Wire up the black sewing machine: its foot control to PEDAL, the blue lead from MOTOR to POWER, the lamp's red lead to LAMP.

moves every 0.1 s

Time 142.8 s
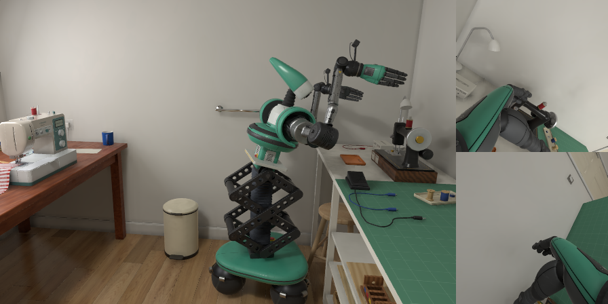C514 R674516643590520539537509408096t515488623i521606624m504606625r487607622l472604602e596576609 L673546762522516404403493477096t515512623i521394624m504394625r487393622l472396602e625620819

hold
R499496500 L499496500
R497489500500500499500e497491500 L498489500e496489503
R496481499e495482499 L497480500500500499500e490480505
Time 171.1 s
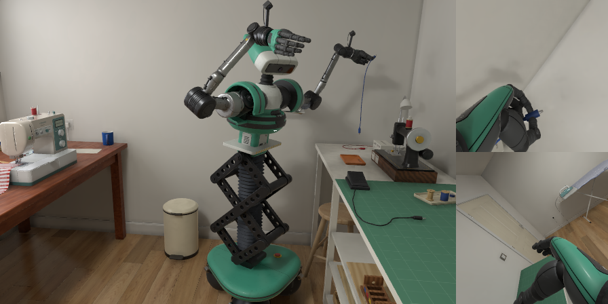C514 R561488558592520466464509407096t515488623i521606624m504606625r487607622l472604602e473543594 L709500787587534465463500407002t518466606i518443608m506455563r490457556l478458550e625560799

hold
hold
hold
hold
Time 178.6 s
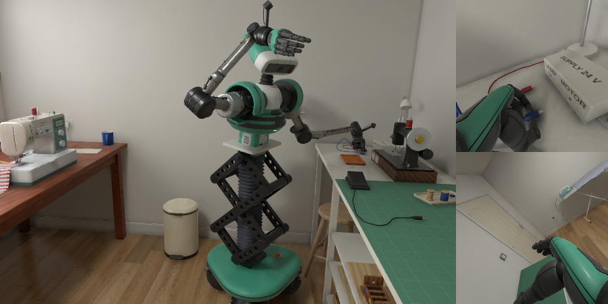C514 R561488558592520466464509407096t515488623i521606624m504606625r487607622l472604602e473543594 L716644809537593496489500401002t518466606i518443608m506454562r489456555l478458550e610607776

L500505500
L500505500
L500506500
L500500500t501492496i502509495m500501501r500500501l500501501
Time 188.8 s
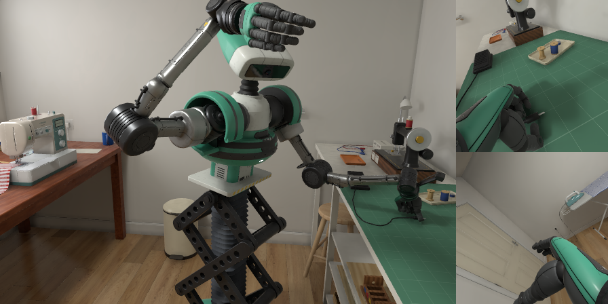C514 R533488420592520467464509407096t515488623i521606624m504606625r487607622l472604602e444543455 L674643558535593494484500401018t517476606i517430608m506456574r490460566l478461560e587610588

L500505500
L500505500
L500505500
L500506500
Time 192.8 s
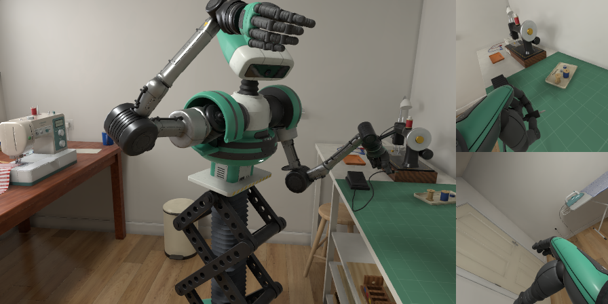C514 R533488420592520467464509407096t515488623i521606624m504606625r487607622l472604602e444543455 L652605578539591484462500407001t518466606i519444608m506455563r490457556l478458551e571619597

L480473521500506498500e487503491
L486481515e491501492
L491489508501502499500e496500495
Lt502483490i503517488
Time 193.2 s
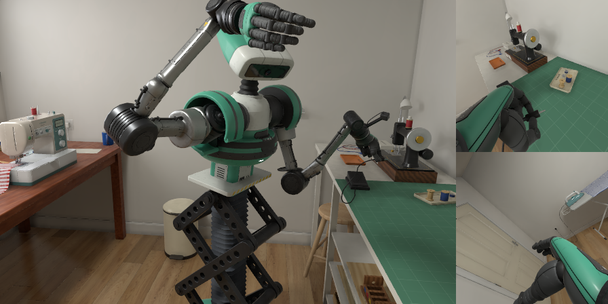C514 R533488420592520467464509407096t515488623i521606624m504606625r487607622l472604602e444543455 L645597584539590481456500410001t518466606i519444608m506455563r490457556l478458551e567620595

Lt502487493i503513492m500499499r500499499
Lt501492496i501509495
hold
hold
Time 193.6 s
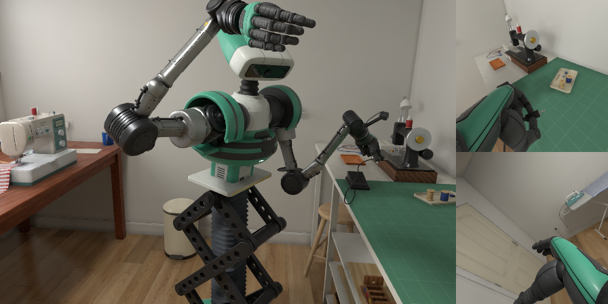C514 R533488420592520467464509407096t515488623i521606624m504606625r487607622l472604602e444543455 L645597585539590482456501410002t518466606i518444608m506454562r490457555l478458550e567620595

Li502510494m500501501
hold
hold
hold
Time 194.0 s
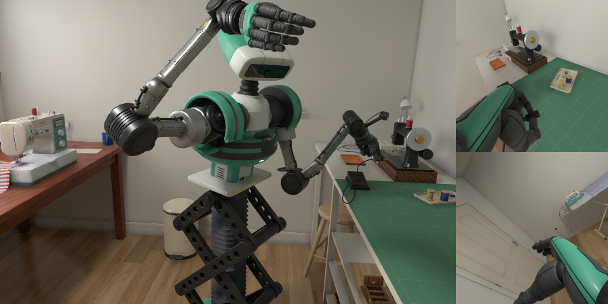C514 R533488420592520467464509407096t515488623i521606624m504606625r487607622l472604602e444543455 L645597584539590482456501410002t518466606i518444608m506455563r490457555l478458550e567620595

hold
hold
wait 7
B499502500
B498506500
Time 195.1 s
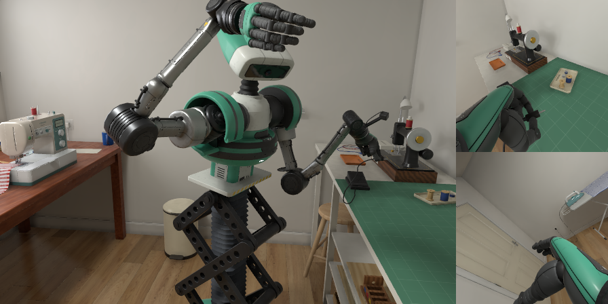C514 R533488420592520467464509407096t515488623i521606624m504606625r487607622l472604602e444543455 L645597585539590482456501410002t518466606i518444608m506455563r490457555l478458550e567620595

B497511500
B495516500
B493522500
B491527500
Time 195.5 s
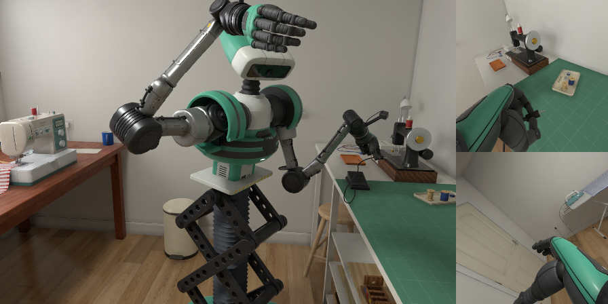C514 R535488425592520467464510407096t515488623i521606624m504606625r487607622l472604602e446543461 L647597590539590482456501410002t518466606i518444608m506455563r490457555l478458550e569620601

L500500502499500500500 B490531500
B489536500
B488540500
B486544500
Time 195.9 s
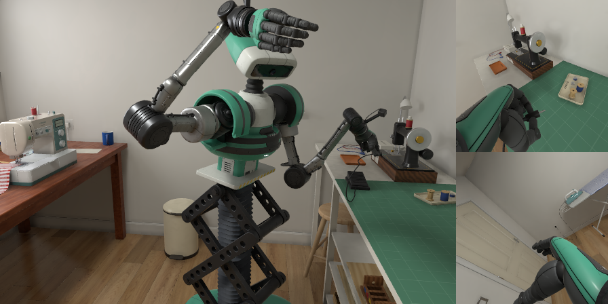C514 R539488439592520467464510407096t515488623i521606624m504606625r487607622l472604602e451543475 L652597604540590481456501410002t518466606i518444608m506455563r490457555l478458550e574620614

B484548500
B484552500
B483554500
B482555500
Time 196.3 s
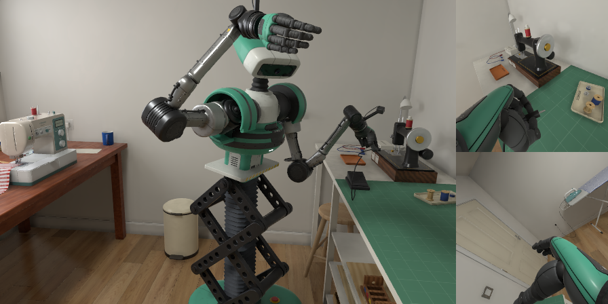C514 R546488460592520467464509407096t515488623i521606624m504606625r487607622l472604602e458543495 L658597625540590481456500410002t518466606i518444608m506455563r490457555l478458550e581620635

B481557500
B482559500
B481561500
L501500501 B481561500
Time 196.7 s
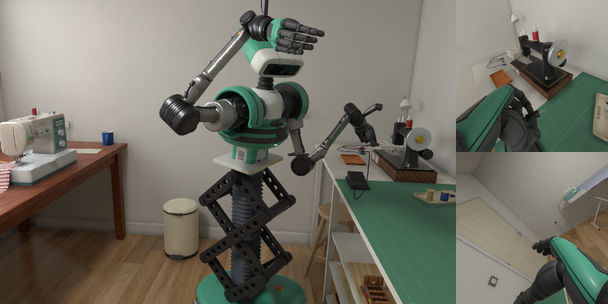C514 R554488483592520467464509407096t515488623i521606624m504606625r487607622l472604602e466543519 L666597648540590481456500410002t518466606i518444608m506455563r490457555l478458550e588620658

B480561500
B481560500
B481559500
B482557500
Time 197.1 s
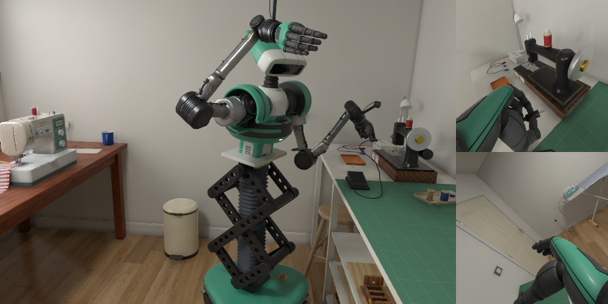C514 R562488508592520467464509407096t515488623i521606624m504606625r487607622l472604602e474543543 L674597672540590481456500410002t518466606i518444608m506455563r490457555l478458550e596620682

B482555500
B483553500
B484551500
B485548500
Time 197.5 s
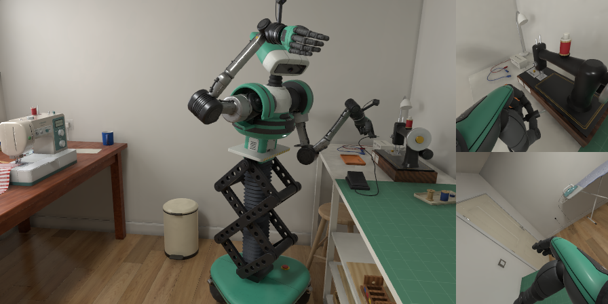C514 R569488529592520467464509407096t515488623i521606624m504606625r487607622l472604602e481543565 L681597694539590481456500410002t518466606i518444608m506455563r490457555l478458550e604620704

B486543500
B488539500
B489535500
B490531500
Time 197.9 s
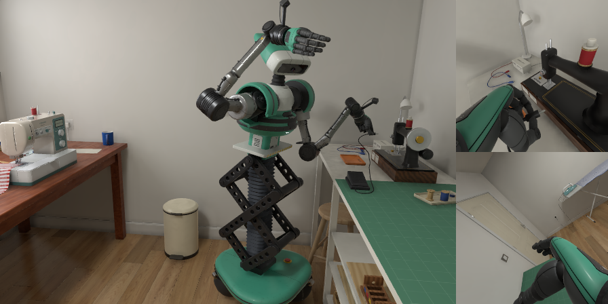C514 R575488545592520466464509407096t515488623i521606624m504606625r487607622l472604602e486543581 L687597710540590481456500410002t518466606i518444608m506455563r490457555l478458550e609620720

B492526500
B494521500
B495516500
B496510500
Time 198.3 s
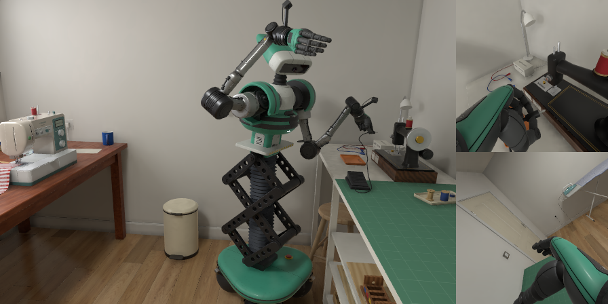C514 R578488555592520466464509407096t515488623i521606624m504606625r487607622l472604602e489543590 L690597719539590481456500410002t518466606i518444608m506455563r490457555l478458550e612620729

hold
hold
hold
hold
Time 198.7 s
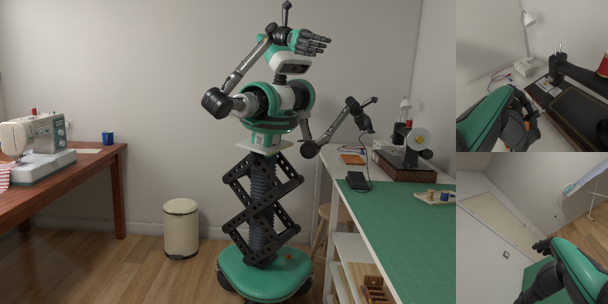C514 R578488555592520466464509407096t515488623i521606624m504606625r487607622l472604602e489543591 L690597720540590481456500410002t518466606i518444608m506455563r490457555l478458550e612620730

hold
hold
hold
hold
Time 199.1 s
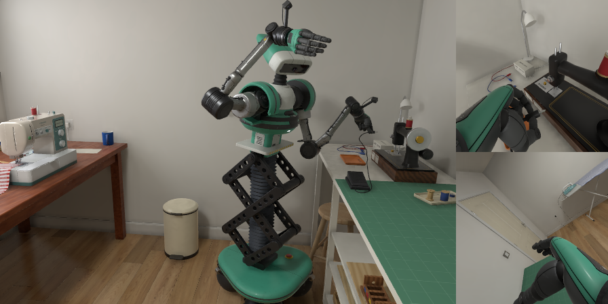C514 R578488555592520467464509407096t515488623i521606624m504606625r487607622l472604602e489543591 L690597720539590481456500410002t518466606i518444608m506455563r490457555l478458550e612620730

hold
hold
hold
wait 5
Lt500492496i502511493r500500501
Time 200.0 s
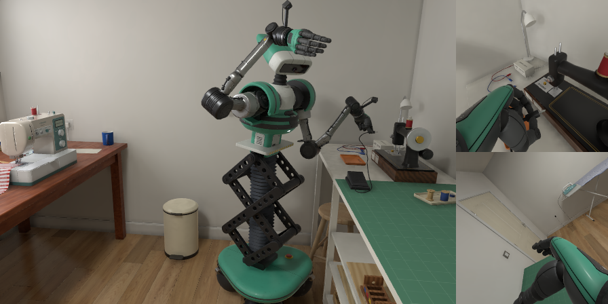C514 R578488555592520467464509407096t515488623i521606624m504606625r487607622l472604602e489543591 L690597720540590481456500410002t518466606i518444608m506455563r490457555l478458550e612620730

hold
hold
hold
hold
hold
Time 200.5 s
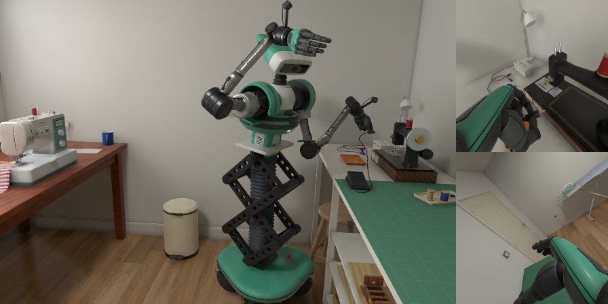C514 R578488555592520467464509407096t515488623i521606624m504606625r487607622l472604602e489543591 L690597720540590481456500410002t518466606i519444608m506455563r490457556l478458550e612620730

L500506503500498501500
L501514508500497501500
L502527514500494502500
L502536519501491503500
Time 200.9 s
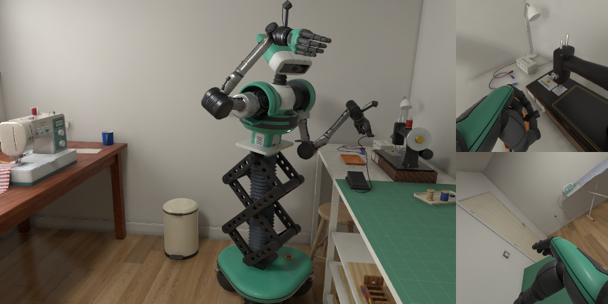C514 R578488555592520467464509407096t515488623i521606624m504606625r487607622l472604602e489543591 L691604724539591483462499408002t518466606i519444608m506455563r490457556l478458550e608621731

L502543522501489503500e479505520
L502545524501489503500t500491496e483504527
L502546525501489503500e484503522
L502546525501489504500t501489494i503513491e485502511
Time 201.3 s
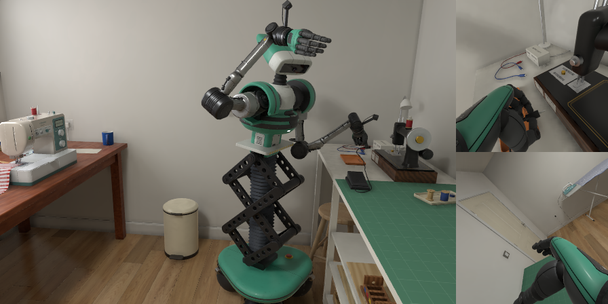C514 R578488555592520467464509407096t515488623i521606624m504606625r487607622l472604602e489543591 L691623734537593491476500403002t517466607i519444608m506455563r490457556l478458550e601623739

L502544523501489504500t501487493i503515490e487501504
L503541521501490503500t502485492i504516489e490500502
L502531517501492502500t502483490i504518487e493500502
L501521512500494502500t502481489i504519486
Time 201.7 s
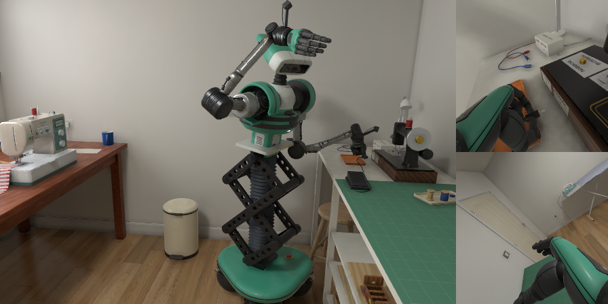C514 R578488555592520467464509407096t515488623i521606624m504606625r487607622l472604602e489543591 L692637742534594496489500401002t518466606i519444608m506455563r490457556l478458550e596623741

L500510506500497501500
Lt501483491i504517488
Lt501487494i503514491m500499499r500500499
Lt500492496i502510494
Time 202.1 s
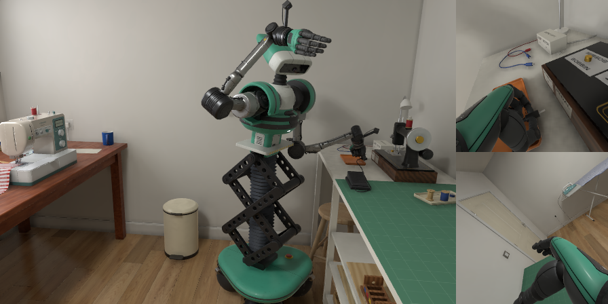C514 R578488555592520467464509407096t515488623i521606624m504606625r487607622l472604602e489543591 L692639743533594497491500400002t518466606i519444608m506455562r490457556l478458550e596623741

hold
Lt500492496
hold
hold
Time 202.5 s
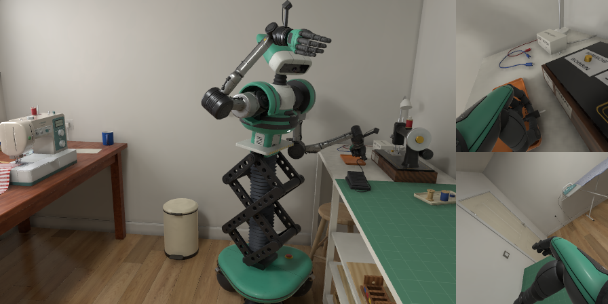C514 R578488555592520467464509407096t515488623i521606624m504606625r487607622l472604602e489543591 L692639743533594497491500400003t518467607i519444608m506454562r490457555l478458550e596623741

hold
hold
hold
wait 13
L505501500
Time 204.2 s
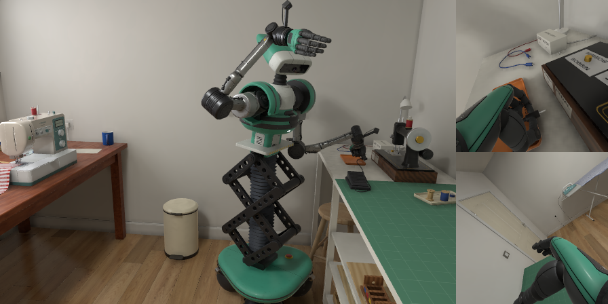C514 R578488555592520467464509407096t515488623i521606624m504606625r487607622l472604602e489543591 L692639743533594497491500400003t518467607i519444608m506454562r490457555l478458550e596623741

L511502500
L516502499500501500500
L518502498t501489494i502512492m500501501
L515501499t501487493i502513491
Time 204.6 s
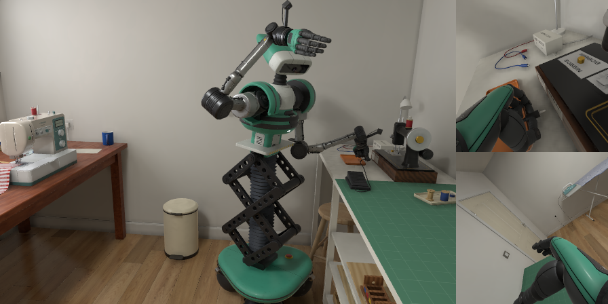C514 R578488555592520467464509407096t515488623i521606624m504606625r487607622l472604602e489543591 L697640742533594497490500400003t518467607i519444608m506454562r490457555l478458550e601623740

L511500499t502485492i503515490
L508500499t502483490i504516488
L508500500t502481489i504518487
L508500500t502481488
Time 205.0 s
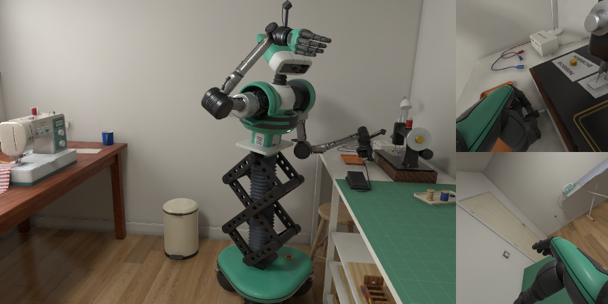C514 R578488555592520467464509407096t515488623i521606624m504606625r487607622l472604602e489543591 L701641742533594497490500400002t518466606i519444608m506455563r490457555l478458550e604622739

L507499500t502481489
L504499500
hold
hold
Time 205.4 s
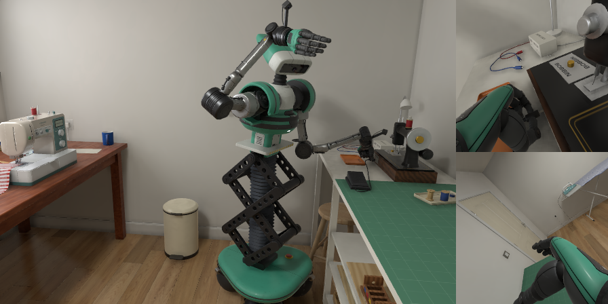C514 R578488555592520467464509407096t515488623i521606624m504606625r487607622l472604602e489543591 L702641742533594497490500400002t518466606i519444608m506455563r490457555l478458550e606622738

Li504519486
L502499500
L504499500
L506499499
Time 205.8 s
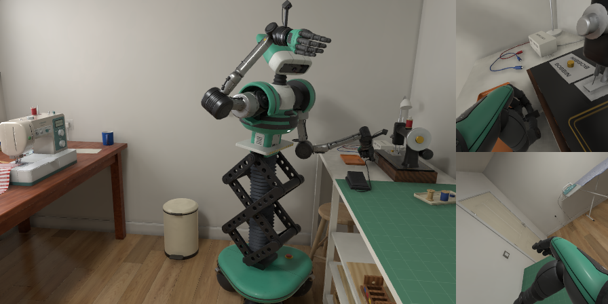C514 R578488555592520467464509407096t515488623i521606624m504606625r487607622l472604602e489543591 L703641742533594497490500400002t518466606i519444608m506455563r490457555l478458550e606622738

L508499498
L509499498
L509499498
L510499498
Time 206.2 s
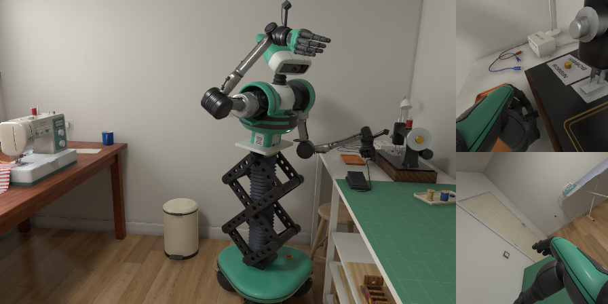C514 R577488555592520467464509407096t515488623i521606624m504606625r487607622l472604602e489543591 L704641742533594497491500400001t517466606i519444608m506455563r490457555l478458550e608622738

L510499497
L509499497
hold
L507499498
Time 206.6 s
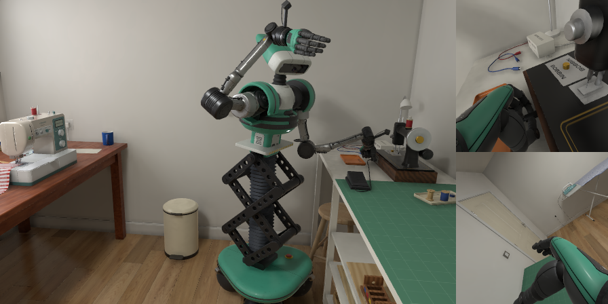C514 R577488555592520467464509407096t515488623i521606624m504606625r487607622l472604602e489543591 L705641742533594497491500400001t517465606i519444608m506455563r490457555l478458550e609622737

hold
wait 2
L504499498
L500499499
L498499500
